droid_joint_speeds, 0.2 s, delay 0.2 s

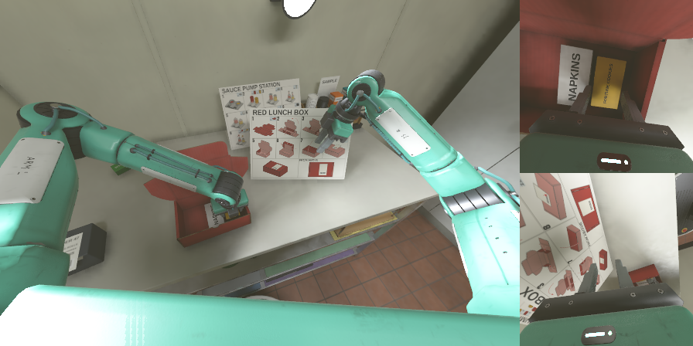R joints 67 38 -49 101 -100 101 -37, 618 -175 226, 12 28 -95, -99 -1 -13, 34. L joints 95 31 -119 125 64 -74 125, 457 126 32, 23 11 -97, 41 -91 0, 56. Torso joints 689. Base. Head 3 47. Camera 135 4 599, 67 4 -74, 5 -100 0

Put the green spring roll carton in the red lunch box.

[0.00, 0.00, 0.00, 0.00, 0.00, 0.00, 0.00, 0.68, 0.13, 0.05, 0.09, 0.08, 0.16, -0.07, -0.05, 0.49, 0.000, 0.000, 0.000, 0.00, 0.00, 0.00]
